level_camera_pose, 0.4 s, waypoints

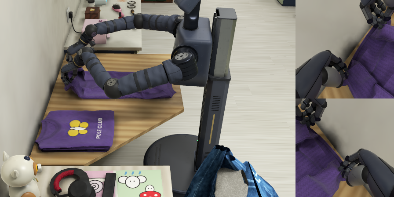R -407 1053 1853, -6 100 3, -93 -4 -36, 0, tips 15 47 121, 26 55 125, 4 57 125, -12 52 122, -28 53 109. L -400 1054 1666, -6 100 -4, 94 4 -33, 0, tips 15 -47 121, 19 -60 126, 4 -55 124, -12 -52 122, -28 -53 109. Base. Camera 1859, 1 57 82, 100 -2 0
R398763713494600503407496464000t500500500i500500500m500500500r500500500l500500500 L400764666494600496594504467000t500500500i500500500m500500500r500500500l500500500 B500500500

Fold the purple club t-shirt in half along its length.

R402758713494600503407496464000t505524486i494484492m501490496r500501500 L403758666494600496594504467000t504475486i500522491m501508496r500499500
